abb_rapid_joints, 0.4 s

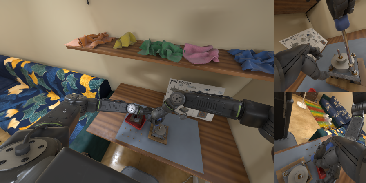R joints 87 27 -107 100 115 -53 -58, 402 -1 245, -2 -8 -100, -48 87 -7, 21, tips 14 21 104, 20 53 106, 4 55 105, -9 36 47, -18 35 43. L joints 55 41 -95 92 113 -8 -34, 478 29 138, -4 -46 -89, -63 70 -33, 49, tips 13 -8 104, 20 -70 106, 5 -70 105, -8 -34 55, -18 -33 50. Torso joints 842. Base. Camera 131 27 754, 66 23 -71, 33 -94 0
T_ROB_R: MoveAbsJ [87.0,26.7,-106.9,99.7,115.0,-53.4,-58.0], vmax, fine, tool0;
T_ROB_R: g_MoveTo 20.8;
T_ROB_R: Set_thumb [13.5,20.8,104.2];
T_ROB_R: Set_index [20.3,53.4,106.0];
T_ROB_R: Set_middle [4.0,55.0,105.3];
T_ROB_R: Set_ring [-8.5,35.9,47.1];
T_ROB_R: Set_little [-18.1,34.6,43.0];
T_ROB_L: MoveAbsJ [55.5,41.0,-95.0,91.6,112.9,-8.4,-34.4], vmax, fine, tool0;
T_ROB_L: g_MoveTo 48.9;
T_ROB_L: Set_thumb [12.6,-8.5,104.5];
T_ROB_L: Set_index [19.7,-69.9,105.6];
T_ROB_L: Set_middle [5.4,-70.1,105.4];
T_ROB_L: Set_ring [-8.1,-33.9,55.5];
T_ROB_L: Set_little [-18.0,-32.6,50.0];
Set_torso [842.3];
Set_base [0.0,0.0,0.0];

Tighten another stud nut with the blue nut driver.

T_ROB_R: MoveAbsJ [85.0,22.1,-103.7,92.7,119.7,-66.6,-77.0], vmax, fine, tool0;
T_ROB_R: g_MoveTo 6.1;
T_ROB_R: Set_thumb [14.5,30.4,102.0];
T_ROB_R: Set_index [19.2,47.8,104.3];
T_ROB_R: Set_middle [4.6,49.6,103.2];
T_ROB_R: Set_ring [-8.5,35.7,47.1];
T_ROB_R: Set_little [-17.8,34.6,43.0];
T_ROB_L: MoveAbsJ [55.9,41.2,-95.5,91.9,112.7,-8.2,-34.0], vmax, fine, tool0;
T_ROB_L: g_MoveTo 49.6;
T_ROB_L: Set_index [19.7,-70.0,105.6];
T_ROB_L: Set_middle [5.4,-70.2,105.4];
T_ROB_L: Set_ring [-8.1,-33.8,55.2];
T_ROB_L: Set_little [-17.9,-32.6,50.1];
Set_torso [841.3];
